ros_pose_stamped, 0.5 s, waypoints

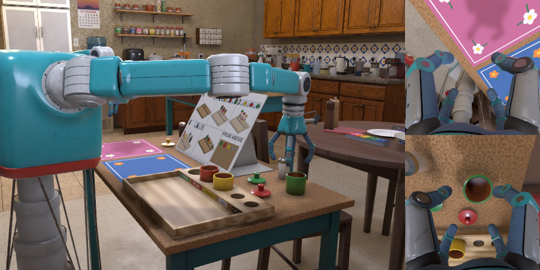R 570 -462 886, 1 1 -100, -86 -51 -1, 80, tips 0 -48 123, 46 0 123, 0 46 123, -46 0 123. L 347 251 952, -1 1 -100, 100 0 -1, 75, tips 0 44 123, 44 0 123, 0 -44 123, -44 0 123. Base. Camera -312 -1094 1183, 64 74 -21, 76 -65 1
right_pose: {position: {x: 0.5701, y: -0.4623, z: 0.8858}, orientation: {x: -0.869, y: 0.495, z: -0.002, w: 0.004}}
right_gripper: {position: 0.0805}
right_thumb: {thumb_x: 0.0000, thumb_y: -0.0475, thumb_z: 0.1231}
right_index: {index_x: 0.0464, index_y: 0.0000, index_z: 0.1228}
right_middle: {middle_x: 0.0000, middle_y: 0.0463, middle_z: 0.1228}
right_ring: {ring_x: -0.0463, ring_y: 0.0000, ring_z: 0.1229}
left_pose: {position: {x: 0.3472, y: 0.2510, z: 0.9518}, orientation: {x: -0.708, y: -0.706, z: 0.000, w: 0.004}}
left_gripper: {position: 0.0753}
left_thumb: {thumb_x: 0.0000, thumb_y: 0.0444, thumb_z: 0.1231}
left_index: {index_x: 0.0441, index_y: 0.0000, index_z: 0.1226}
left_middle: {middle_x: 0.0000, middle_y: -0.0443, middle_z: 0.1230}
left_ring: {ring_x: -0.0442, ring_y: 0.0000, ring_z: 0.1228}
base: {forward: 0.0000, left: 0.0000, turn_left: 0.000}

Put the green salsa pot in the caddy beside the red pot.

right_pose: {position: {x: 0.5866, y: -0.4795, z: 0.8719}, orientation: {x: -0.876, y: 0.482, z: -0.006, w: 0.003}}
right_gripper: {position: 0.0814}
right_thumb: {thumb_x: 0.0000, thumb_y: -0.0476, thumb_z: 0.1228}
right_index: {index_x: 0.0473, index_y: 0.0000, index_z: 0.1228}
right_middle: {middle_x: 0.0000, middle_y: 0.0473, middle_z: 0.1228}
right_ring: {ring_x: -0.0473, ring_y: 0.0000, ring_z: 0.1228}
left_pose: {position: {x: 0.3470, y: 0.2511, z: 0.9519}, orientation: {x: -0.708, y: -0.706, z: 0.000, w: 0.005}}
left_gripper: {position: 0.0756}
left_index: {index_x: 0.0444, index_y: 0.0000, index_z: 0.1227}
left_middle: {middle_x: 0.0000, middle_y: -0.0442, middle_z: 0.1230}
left_ring: {ring_x: -0.0445, ring_y: 0.0000, ring_z: 0.1229}
